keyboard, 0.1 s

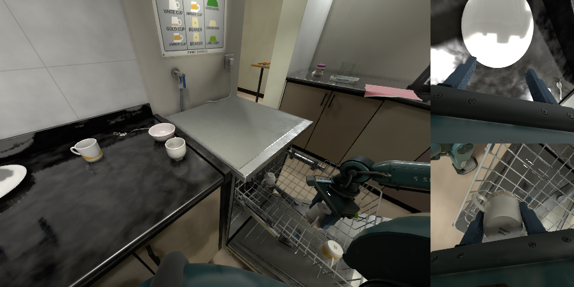R 354 490 243, -13 99 -11, 4 11 99, 58. L -624 222 195, -9 93 35, 24 -32 92, 87. Base. Head -14 37. Camera 1227, 0 60 80, 100 0 0

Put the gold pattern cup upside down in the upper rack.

R> d4 f22 s1 x5 L> a23 f3 s2 k2 q2 j3
